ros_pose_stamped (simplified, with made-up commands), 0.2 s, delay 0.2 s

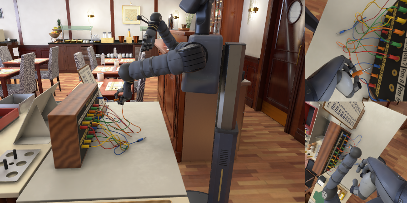R 398 -130 520, -2 91 -41, 32 -38 -87, 11, tips 17 29 106, 17 66 108, 6 43 74, -10 41 66, -21 39 59. L 561 -88 182, 77 -2 -64, 58 -42 70, 2, tips 18 -34 106, 18 -57 108, 6 -45 62, -10 -43 56, -22 -42 51. Camera -27 1197 635, 25 -92 -31, -96 -26 1
right_pose: {position: {x: 0.3980, y: -0.1296, z: 0.5196}, orientation: {x: -0.828, y: -0.140, z: -0.081, w: 0.537}}
right_gripper: {position: 0.0107}
right_thumb: {thumb_x: 0.0171, thumb_y: 0.0289, thumb_z: 0.1061}
right_index: {index_x: 0.0173, index_y: 0.0659, index_z: 0.1079}
right_middle: {middle_x: 0.0064, middle_y: 0.0432, middle_z: 0.0741}
right_ring: {ring_x: -0.0102, ring_y: 0.0406, ring_z: 0.0662}
right_little: {little_x: -0.0214, little_y: 0.0386, little_z: 0.0592}
left_pose: {position: {x: 0.5614, y: -0.0884, z: 0.1818}, orientation: {x: 0.764, y: 0.486, z: 0.351, w: 0.236}}
left_gripper: {position: 0.0022}
left_thumb: {thumb_x: 0.0180, thumb_y: -0.0341, thumb_z: 0.1059}
left_index: {index_x: 0.0184, index_y: -0.0574, index_z: 0.1078}
left_middle: {middle_x: 0.0061, middle_y: -0.0451, middle_z: 0.0619}
left_ring: {ring_x: -0.0102, ring_y: -0.0430, ring_z: 0.0556}
left_little: {little_x: -0.0221, little_y: -0.0422, little_z: 0.0507}

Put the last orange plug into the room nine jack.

right_pose: {position: {x: 0.3980, y: -0.1296, z: 0.5196}, orientation: {x: -0.828, y: -0.140, z: -0.082, w: 0.537}}
right_gripper: {position: 0.0110}
right_thumb: {thumb_x: 0.0171, thumb_y: 0.0288, thumb_z: 0.1061}
right_index: {index_x: 0.0168, index_y: 0.0658, index_z: 0.1081}
right_middle: {middle_x: 0.0063, middle_y: 0.0440, middle_z: 0.0736}
right_ring: {ring_x: -0.0102, ring_y: 0.0407, ring_z: 0.0664}
right_little: {little_x: -0.0207, little_y: 0.0387, little_z: 0.0589}
left_pose: {position: {x: 0.5853, y: -0.0944, z: 0.1912}, orientation: {x: 0.807, y: 0.365, z: 0.338, w: 0.318}}
left_gripper: {position: 0.0000}
left_thumb: {thumb_x: 0.0194, thumb_y: -0.0406, thumb_z: 0.1034}
left_index: {index_x: 0.0197, index_y: -0.0499, index_z: 0.1040}
left_ring: {ring_x: -0.0104, ring_y: -0.0425, ring_z: 0.0560}
left_little: {little_x: -0.0215, little_y: -0.0418, little_z: 0.0511}
